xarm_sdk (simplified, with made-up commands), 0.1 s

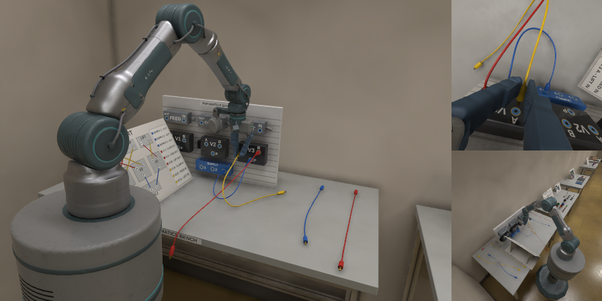R 653 -98 164, 10 1 -100, -6 100 0, 11. Base. Camera -507 -625 593, 85 43 -31, 46 -89 3
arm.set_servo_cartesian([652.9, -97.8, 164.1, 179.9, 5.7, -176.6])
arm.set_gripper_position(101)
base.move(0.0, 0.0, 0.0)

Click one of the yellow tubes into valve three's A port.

arm.set_servo_cartesian([652.9, -97.8, 164.3, 179.9, 5.6, -176.5])
arm.set_gripper_position(70)
